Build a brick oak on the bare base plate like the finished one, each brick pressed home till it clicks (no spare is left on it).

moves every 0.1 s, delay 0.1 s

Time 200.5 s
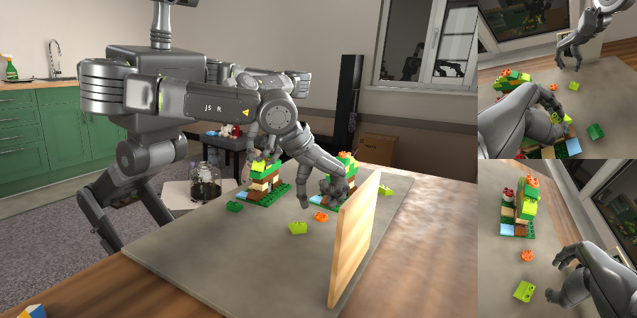C518 R541570397500600500598500518042t514518624i524575625m506575625r490540566l478539559e440512394 L512561441478589459413501550012t519468624i522450620m498434625r490457556l478458551e551520535

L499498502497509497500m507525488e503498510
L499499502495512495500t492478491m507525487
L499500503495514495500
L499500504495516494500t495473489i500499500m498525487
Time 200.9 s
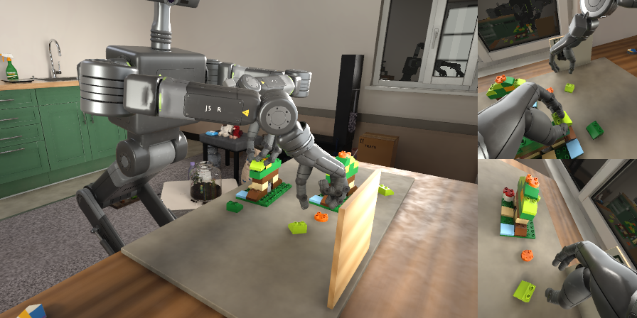C518 R541570397500600500598500518042t514518624i524575625m506575625r490540566l478539559e440512394 L512561442477588459422509562016t512473624i522450620m510433625r490457556l478458551e552520540

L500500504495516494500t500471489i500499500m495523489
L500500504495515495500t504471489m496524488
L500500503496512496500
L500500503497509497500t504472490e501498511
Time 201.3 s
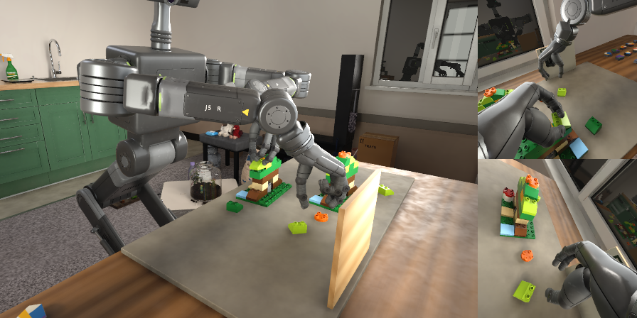C518 R541570397500600500598500518042t514518624i524575625m506575625r490540566l478539559e440512394 L512561443474587458438518576016t511472624i522449620m509432626r490457556l478458551e553521548

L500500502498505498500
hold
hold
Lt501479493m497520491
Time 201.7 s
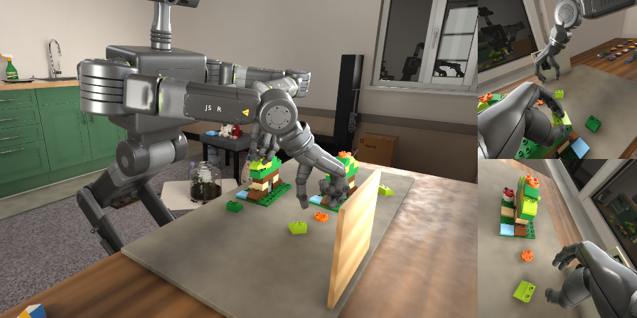C518 R541570397500600500598500518042t514518624i524575625m506575625r490540566l478539559e440512394 L512561443474587458442521578016t513472624i522449620m509432626r490457556l478458551e553520549

Lt500493498m499507498
Lt500501500m501500500
Lt500502500i500498500m501499500
Lt499502500i500497500m500499499
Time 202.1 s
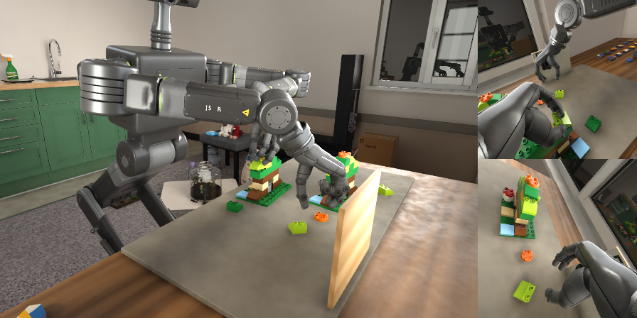C518 R541570397500600500598500518042t514518624i524575625m506575625r490540566l478539559e440512394 L512561443474587458441521578019t513474624i522449620m509429626r490457556l478458551e553520550

Lt500502500i500496501m500499500
Lt500506500i501491502m500496499r500501501l500501501
Lt501508501i501485504m499493500r500502504l501502504
Lt502506501i501484504m498495500r500501503l500501503
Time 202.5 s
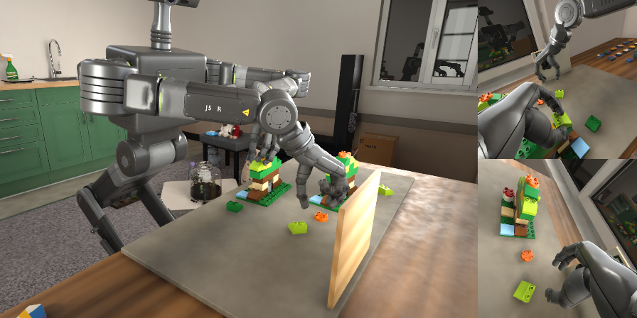C518 R541570397500600500598500518042t514518624i524575625m506575625r490540566l478539559e440512394 L512561443474587458441521578031t513479624i522439622m509426625r490458558l478459552e553520550

Li501488503m498499500r500501507l501502505
Lt501500500i501493501m499502500r500501505l500500503
Lr500501505l500500503
Li500498500r500500502l500500502
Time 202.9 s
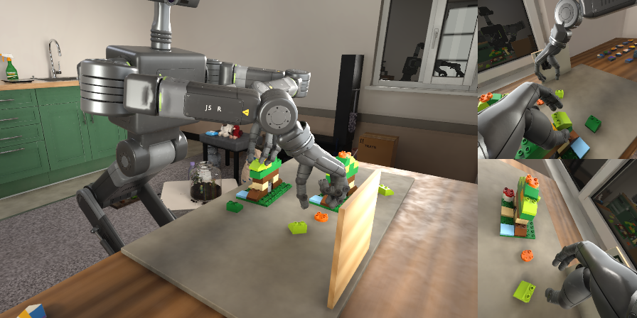C518 R541570397500600500598500518042t514518624i524575625m506575625r490540566l478539559e440512394 L512561443474587458441521578041t514481624i524427625m507425626r490460564l478460557e553520550

L499496500r500500502
L499493500501500499500i500499500
L500490499506499496500l501500501
L499489498512497494500
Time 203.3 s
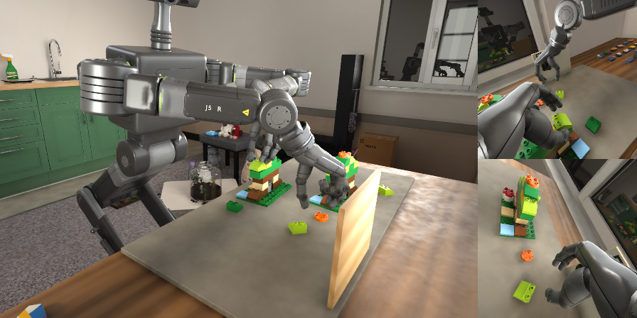C518 R541570397500600500598500518042t514518624i524575625m506575625r490540566l478539559e440512394 L512559443476588460441519579041t514481624i524426625m507425626r490460566l478460558e553518548

L499491497516495492500
L499494498517495491500l500501501e493469467
L499495498517495491500e491471467
L499495498516495491500e488475466
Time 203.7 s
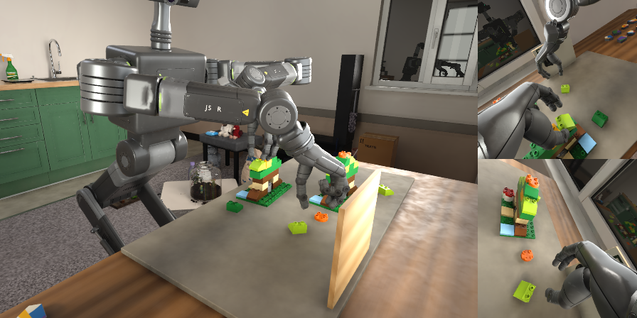C518 R541570397500600500598500518042t514518624i524575625m506575625r490540566l478539559e440512394 L513557442489597480438509578041t514481624i524426625m507425626r490460566l478461560e551506535

L499497498516495492500e486478467
L499497498515496492500
L499497499510497495500
L499499500
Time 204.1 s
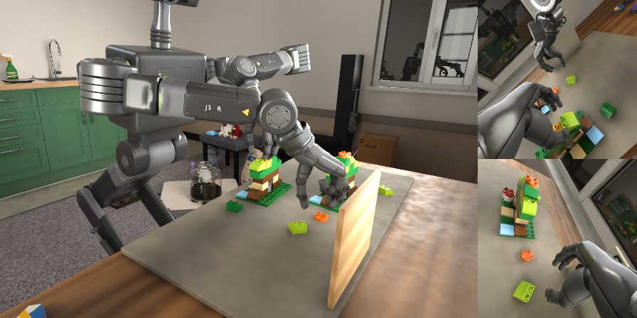C518 R541570397501600500598499518042t514518624i524575625m506575625r490540566l478539559e440512394 L513556442499600499434500575041t514481624i524426625m507425626r490460566l478461560e545498524

hold
hold
hold
L499503502500498500500
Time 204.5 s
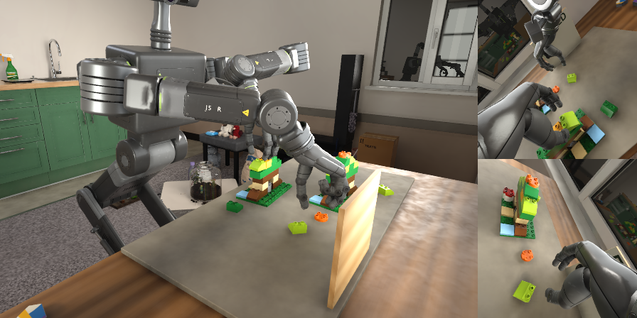C518 R541570397500600500598500518042t514518624i524575625m506575625r490540566l478539559e440512394 L513556442500600500433500575041t514481624i524426625m507425626r490460566l478461560e545498523

L499507502500496499500
L499512502500496499500
L499513501500498500500
L499512501
